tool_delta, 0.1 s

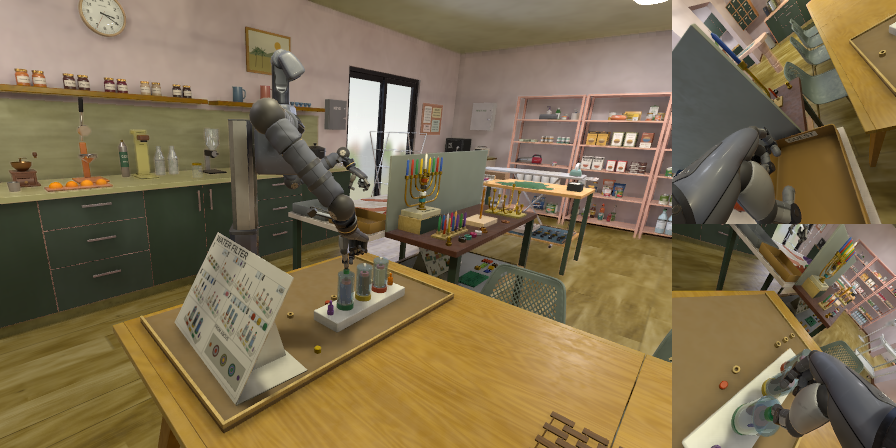R 53 414 1046, 0 100 -2, 42 2 91, 12, tips 14 28 123, 16 68 125, 6 43 74, -10 40 66, -21 39 60. L 134 344 1911, 0 100 -1, -92 0 38, 28, tips 16 -17 107, 16 -77 108, 6 -44 74, -10 -40 66, -21 -39 59. Base. Camera 1361, 1 27 96, 100 -3 0

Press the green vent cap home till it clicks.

R500501513497501499505t501496503i500500500m500500500r500500500l500500500 L502497499500500500499t500500500i500501500m500500500r500500499l500500500 B500500500
